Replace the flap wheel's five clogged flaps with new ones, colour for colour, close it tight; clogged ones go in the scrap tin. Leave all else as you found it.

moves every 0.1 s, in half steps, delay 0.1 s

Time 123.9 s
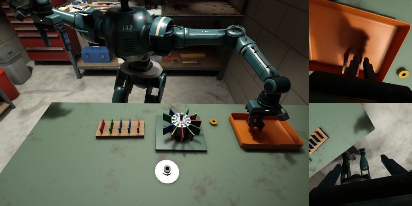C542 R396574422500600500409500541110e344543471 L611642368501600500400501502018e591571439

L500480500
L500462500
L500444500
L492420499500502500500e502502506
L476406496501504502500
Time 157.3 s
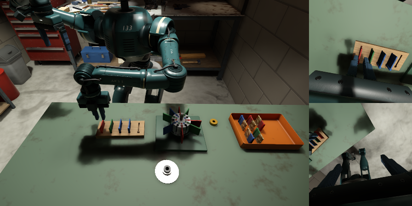C542 R396574422500600500409500541110e344543471 L442630368500600500600500502016e517581372

hold
hold
L501510502501500502500
L500522503
L498536501
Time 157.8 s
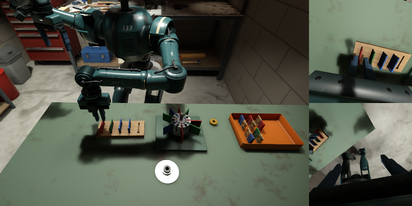C542 R396574422500600500409500541110e344543471 L442632368499600500600501502016e517582372

L498546501
L500542500
L500528500500500500484
L500514500
hold
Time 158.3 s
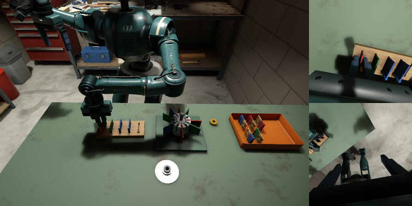C542 R396574422500600500409500541110e344543471 L442641368499600501600501502008e517587373

hold
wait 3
L500498500
L500494500
L500480500
L500466500
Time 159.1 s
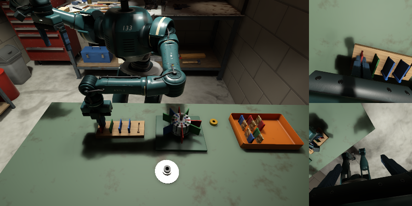C542 R396574422500600500409500541110e344543471 L442641368499600501600501502003e517587373

L502442499e502464496
L502422499
L509408498500496500500
L519404498500488500500
L544408494500472500500
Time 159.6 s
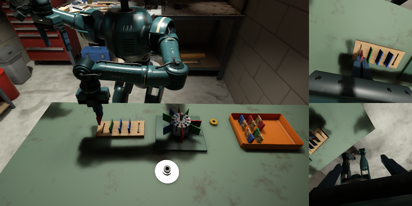C542 R396574422500600500409500541110e344543471 L444622368499600500600501504003e518579372

L571420493502456499500e558460506
L598444490502440499500e591454516
L615468489500428497500e608468525
L627488491502420499500e617492536
L628496489502418499500e613504544
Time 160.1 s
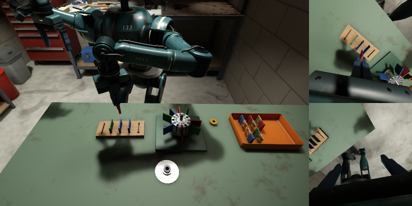C542 R396574422500600500409500541110e344543471 L467606366499600500585501552003e537568375

L625504489500420497500e609510553
L621506490500424497500e602510560
L615510492500426500500
L607516491500432500500
L592532492500442497500
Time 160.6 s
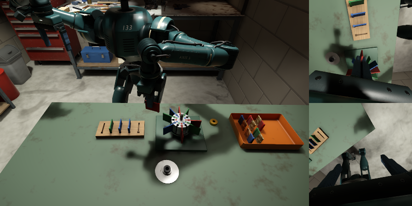C542 R396574422500600500409500541110e344543471 L500608363499600500529501596003e565570391

L574544494500454497500
L542550495499472498500
L514546499
L500528500500500500500
hold
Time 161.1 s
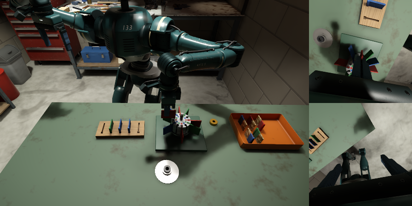C542 R396574422500600500409500541110e344543471 L512619363500600500501500600003e576574402

hold
hold
L497502500
L496504501
L498508501
L500510500
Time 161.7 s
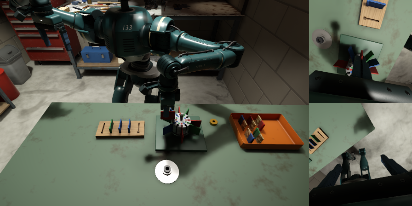C542 R396574422500600500409500541110e344543471 L512620362500600500502500600003e575574401

L500512500
L500510500
L500506500
hold
hold
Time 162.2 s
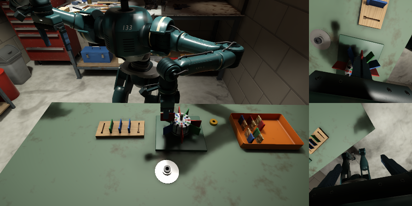C542 R396574422500600500409500541110e344543471 L512622362500600500502500600003e576575402

hold
L500510500
L500524500
L500534500501500502500
L500536500
L500534500
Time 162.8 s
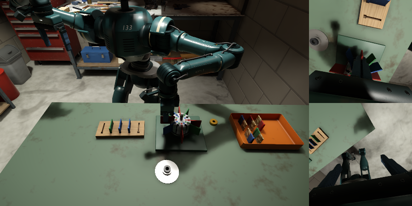C542 R396574422500600500409500541110e344543471 L512627362499600500502500600003e576576402

L498528501500500500513
L498516501
hold
hold
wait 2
L502494499
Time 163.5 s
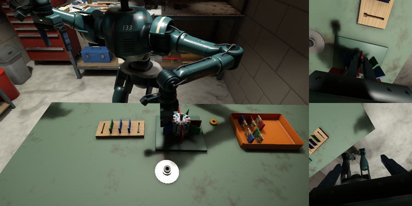C542 R396574422500600500409500541110e344543471 L512632363499600500502500600016e576577402

L502468499
L494444499500504500500
L460442503500530500500
Re500500500 L421454508500558500500e450486445
L397474511500576500500e433488433
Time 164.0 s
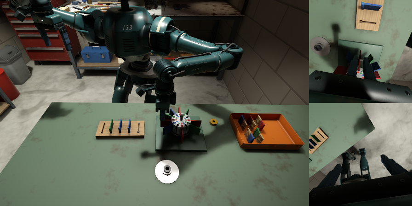C542 R396574422500600500409499541110e344543471 L506622363499600500517500599016e574575400

L389488513500584500500e419488431
L386498512500586500500e410498433
L385502511498584501500e406498441
L386510512500584500500
L387516511500584500500
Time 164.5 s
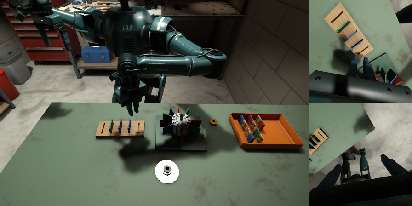C542 R396574422500600500409499541110e344542471 L476620366499600500581500559016e552573382

L393530512501580502500
L405540511500572503500
L436546506500548503500
L471540502500522503500
L493524500500508503500
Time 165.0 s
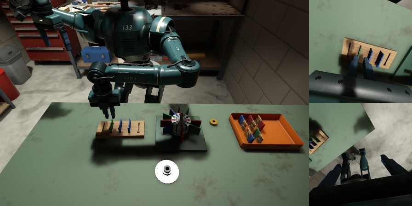C542 R396574422500600500409500541110e344543471 L453629368500600501600500503016e528577373

hold
L500502500
L500500500500498500500
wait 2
L499510498
L499522498499500498500
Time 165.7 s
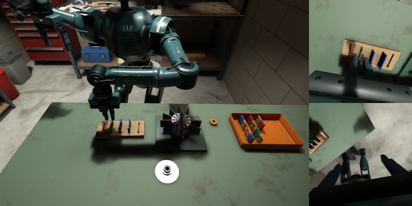C542 R396574422500600500409500541110e344543471 L452631368499600501600501502016e528579373

L500538500e500508500
L500546500
L500540500
L500528500500500500484
L500516500
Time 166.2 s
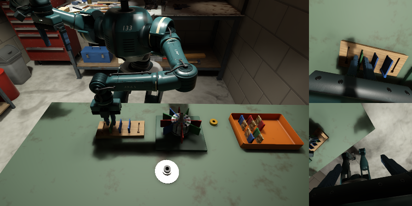C542 R396574422500600500409500541110e344543471 L452640368500600500600500502016e527582373

hold
hold
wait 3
L500498500
L500492500
L500480500
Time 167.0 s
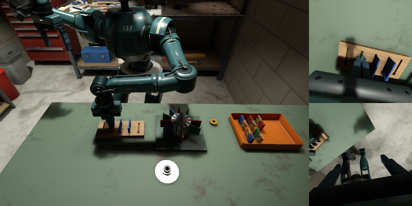C542 R396574422500600500409500541110e344543471 L452642368500600500600500502003e527583373

L500466500
L500442500
L502422499
L508408497500492500500
L518404494500480500500
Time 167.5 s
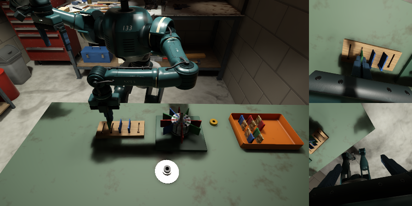C542 R396574422500600500409500541110e344543471 L452630368499600500600501502003e527578373

L539410488500458500500e533456507
L558422483500436500500e551458514
L573446479500422500500
L578470477502414499500
L580484476502412499500
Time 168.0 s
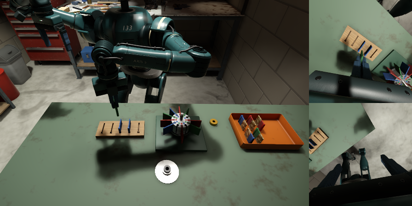C542 R396574422500600500409500541110e344543471 L464608364499600500589501545003e537568376

L580494476500412500500
L578500477500412500500
L577502476500412500500e560500532
L579502475502412499500e556500533
L580502476502412499500e551504534
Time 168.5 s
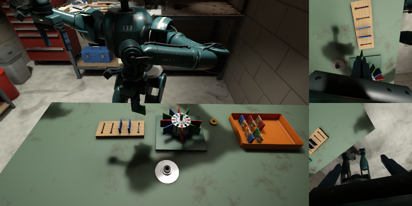C542 R396574422500600500409500541110e344543471 L486606358499600500528501596003e555569384

L580504476500410500500e551508537
L577506476499410498500e545504536
L578510477500412500500
L577514476500414500500
L571528478500420500500
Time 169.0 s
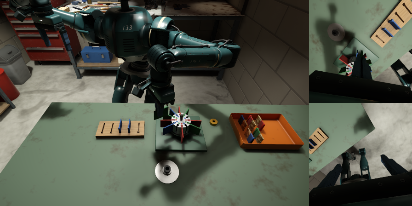C542 R396574422500600500409500541110e344543471 L507608352499600500449500586003e568570393

L561542481502432499500
L535548490502458499500
L512544496
L500528500
hold
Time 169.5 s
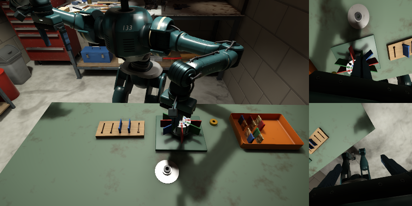C542 R396574422500600500409500541110e344543471 L520618348499600500414499551003e574573400

hold
hold
L500502500
L500504500
L500508500
L500510500
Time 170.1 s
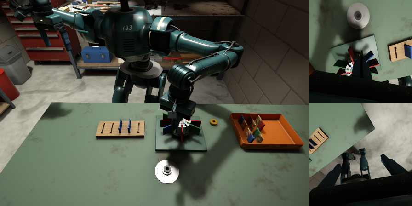C542 R396574422500600500409500541110e344543471 L520620349499600500414499552003e574574400

L500510500
L500510500
hold
hold
L498500501
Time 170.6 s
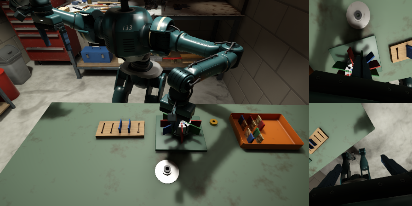C542 R396574422500600500409500541110e344543471 L520622348499600500414499552003e574574400

hold
L500502500
L500512500
L500522500
L500532500
L500536500498500501500
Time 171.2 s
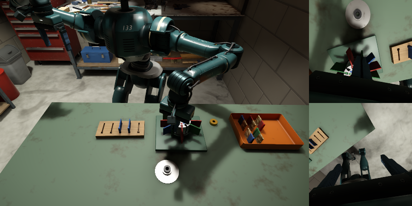C542 R396574422500600500409500541110e344543471 L520625349499600500414499552003e574575400

L500534500
L500528500500500500513
L500516500
L500506500
hold
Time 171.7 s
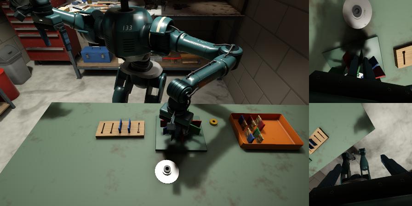C542 R396574422500600500409500541110e344543471 L520632349499600500414499552016e574576400

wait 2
L500494500
L500468500
L497444502500506500500
L479442509500534500500
L459456516499564498500e485486484
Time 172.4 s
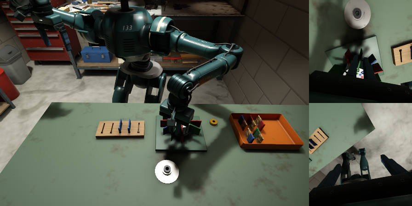C542 R396574422500600500409500541110e344543471 L519626349499600500415499553016e574575400

L449476522499580498500e480486480
L446488524500586500500
L446496524500588500500
L444496523500586500500
L450500521502578499500
